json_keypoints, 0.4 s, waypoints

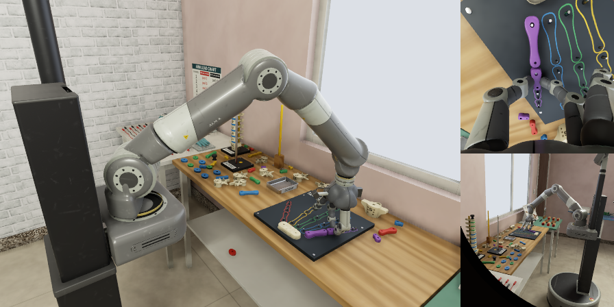R 653 -202 39, 3 5 -100, 50 86 5, 9, tips 0 -18 176, 30 112 167, 0 15 178, -30 112 167. Base. Camera -127 -684 644, 53 76 -37, 82 -58 0
{"arm": {"points": [649.9, -207.6, 158.6, 645.6, -214.8, 38.0, 660.3, -189.5, 39.5], "thumb": [0.0, -17.8, 175.7], "index": [30.3, 111.9, 167.5], "middle": [0.0, 14.8, 178.1], "ring": [-30.3, 111.9, 167.5]}, "base": [0.0, 0.0, 0.000]}

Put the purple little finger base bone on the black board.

{"arm": {"points": [649.4, -205.5, 166.1, 642.7, -216.8, 45.3, 662.2, -183.4, 47.3], "thumb": [0.0, -22.0, 175.8], "index": [30.3, 113.4, 167.1], "middle": [0.0, 19.3, 178.3], "ring": [-30.3, 113.4, 167.1]}}
